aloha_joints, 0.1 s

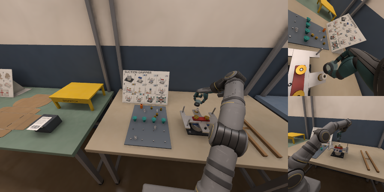R joints 24 41 -7 37 41 92 -71, 562 -135 178, -1 1 -100, 68 74 0, 15, tips 13 21 104, 13 58 105, 6 38 53. Torso joints 400. Base. Camera 28 167 563, 82 9 -57, 11 -99 0
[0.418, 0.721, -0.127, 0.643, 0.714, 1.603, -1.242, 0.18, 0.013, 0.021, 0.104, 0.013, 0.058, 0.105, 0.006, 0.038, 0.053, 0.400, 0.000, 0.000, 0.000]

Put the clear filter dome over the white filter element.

[0.450, 0.780, -0.123, 0.628, 0.719, 1.581, -1.289, 0.01, 0.014, 0.033, 0.101, 0.015, 0.046, 0.102, 0.006, 0.038, 0.053, 0.400, 0.000, 0.000, 0.000]
